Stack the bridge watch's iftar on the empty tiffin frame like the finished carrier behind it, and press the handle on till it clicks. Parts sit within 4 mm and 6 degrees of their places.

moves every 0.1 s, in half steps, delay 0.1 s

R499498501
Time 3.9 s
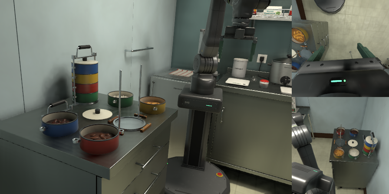C517 R591534502500600500596500471110e594450591

B501502498
B503506493
R501500501 B505511486
B508517478
B512523470
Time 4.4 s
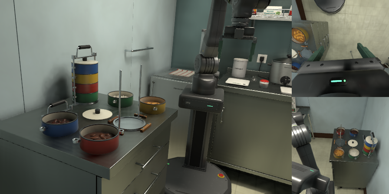C517 R590534499500600500595500467110e596450588

B515528463
B517533457
B520537451
B523541445
B525546439
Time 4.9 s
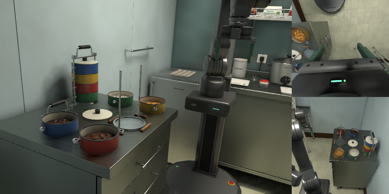C517 R582534487500600500588500452110e603450573

B527550434
B530553430
B532555426
B533558422
B535560419
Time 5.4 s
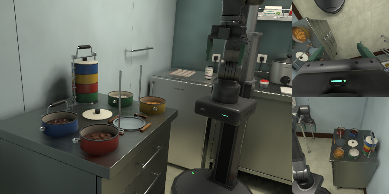C517 R566534469500600500572500431110e609450548

B536562417
B536562416
B536563415
B537563415
R499500501 B537563415
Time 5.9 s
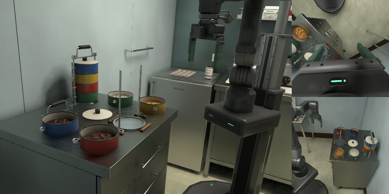C517 R543534456500600500547500412110e607450517

B536562416
B535561418
B534560420
B533558423
B531555426
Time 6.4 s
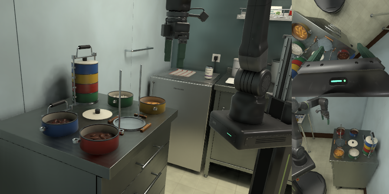C517 R516534450500600500518500402110e596450489

B529552431
B527548436
B525544441
B522540446
B519536452
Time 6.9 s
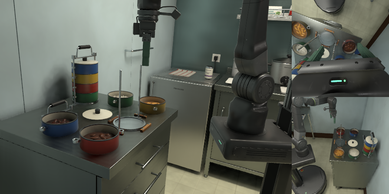C517 R495534451500600500495500400110e582450470

B516532459
B514526466
B511521472
B508515479
B505510487
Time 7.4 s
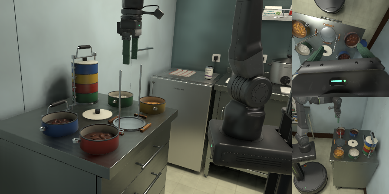C517 R485534454500600500483500402110e574450462

hold
hold
hold
hold
hold
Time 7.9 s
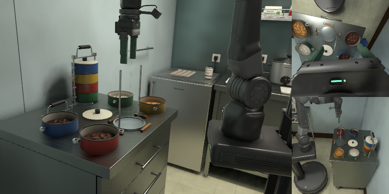C517 R484534454500600500482500402110e573450462

R501502525500494500460
R501508555500486500460
R498520582500478500460
R494530595500470500500
R493534594500464500500
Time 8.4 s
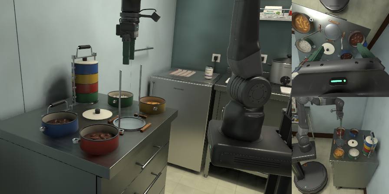C517 R484538469500600500498500400110e571451465

R492532588501462501500
R493530581501462501500
R492530577501462501460
R492528574501462501460
R492528571500462500463
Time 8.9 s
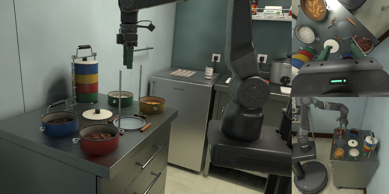C517 R481547491500600500532500405048e564453470

R494526568500462500500
R494526568501462501500
R496526567501462501500
R498530567503462500500
R503536565501462501500
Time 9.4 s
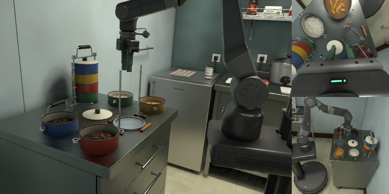C517 R479554509500600500563500423031e556456476

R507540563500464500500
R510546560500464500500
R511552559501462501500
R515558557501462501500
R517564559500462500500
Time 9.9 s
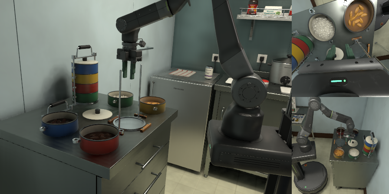C517 R481568526500600500586500449031e548460485

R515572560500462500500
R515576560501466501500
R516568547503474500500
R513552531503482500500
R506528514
